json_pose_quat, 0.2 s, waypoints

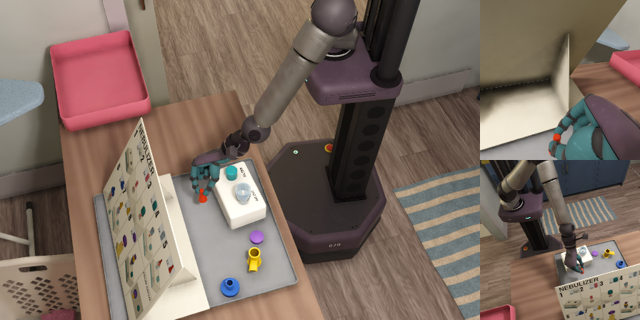R 499 384 115, 23 46 -85, 89 -45 0, 1, tips 16 36 124, 16 59 125, 7 45 63, -10 42 56, -22 42 51. Base. Camera 488 1184 1345, -7 -58 -81, -99 13 -1
{"arm": {"position": [0.499, 0.384, 0.115], "rotation": [0.142, -0.820, -0.506, -0.229], "gripper": 0.001, "thumb": [0.016, 0.036, 0.124], "index": [0.016, 0.059, 0.125], "middle": [0.007, 0.045, 0.063], "ring": [-0.010, 0.042, 0.056], "little": [-0.022, 0.042, 0.051]}, "base": [0.000, 0.000, 0.000]}

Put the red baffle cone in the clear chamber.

{"arm": {"position": [0.452, 0.361, 0.154], "rotation": [0.140, -0.824, -0.499, -0.230], "gripper": 0.000, "thumb": [0.016, 0.043, 0.122], "index": [0.017, 0.052, 0.123], "middle": [0.007, 0.045, 0.062], "ring": [-0.011, 0.043, 0.056]}}
